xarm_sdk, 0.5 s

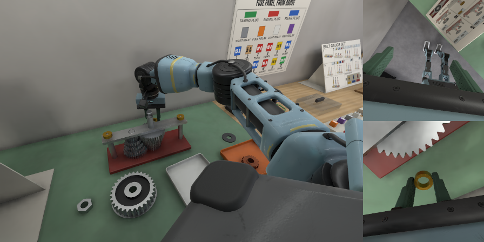R 606 -480 67, 1 -2 -100, 75 66 0, 33. L 426 261 398, 0 0 -100, 0 -100 0, 110. Base. Head -54 36. Camera 156 -71 491, 48 -65 -58, -81 -59 0
right.set_servo_cartesian([605.5, -479.6, 67.1, -179.8, 1.3, 131.6])
right.set_gripper_position(254)
left.set_servo_cartesian([425.6, 260.5, 398.3, -180.0, 0.0, 0.0])
left.set_gripper_position(850)
base.move(0.0, 0.0, 0.0)
head.move(-53.7, 35.7)

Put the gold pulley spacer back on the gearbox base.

right.set_servo_cartesian([574.8, -444.4, 168.2, -179.3, 0.8, 176.0])
right.set_gripper_position(1)
left.set_servo_cartesian([425.3, 260.7, 398.4, -180.0, 0.0, 0.0])
base.move(-0.1, -0.1, 0.0)
head.move(-53.6, 35.7)
